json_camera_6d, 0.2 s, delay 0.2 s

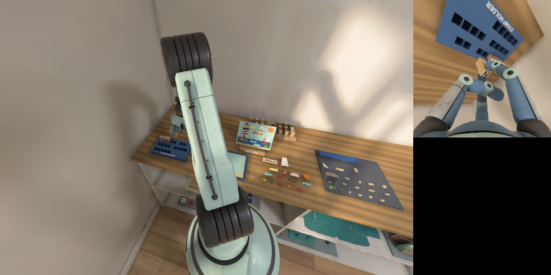R -174 -33 874, -31 60 74, -92 -37 -9, 26, tips 0 29 102, 15 7 150, -15 8 150. Base. Head -73 46. Camera 728, 0 -70 -72
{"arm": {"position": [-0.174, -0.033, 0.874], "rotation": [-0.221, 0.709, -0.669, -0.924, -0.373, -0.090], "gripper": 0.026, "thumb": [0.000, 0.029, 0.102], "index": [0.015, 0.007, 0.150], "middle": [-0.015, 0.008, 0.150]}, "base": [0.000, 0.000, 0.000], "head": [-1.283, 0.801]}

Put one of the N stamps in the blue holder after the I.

{"arm": {"position": [-0.209, -0.041, 0.880], "rotation": [-0.104, 0.722, -0.684, -0.941, -0.295, -0.169], "gripper": 0.011, "thumb": [0.000, 0.028, 0.102], "index": [0.010, 0.006, 0.149], "middle": [-0.010, 0.007, 0.149]}, "base": [0.000, 0.000, 0.000], "head": [-1.281, 0.800]}
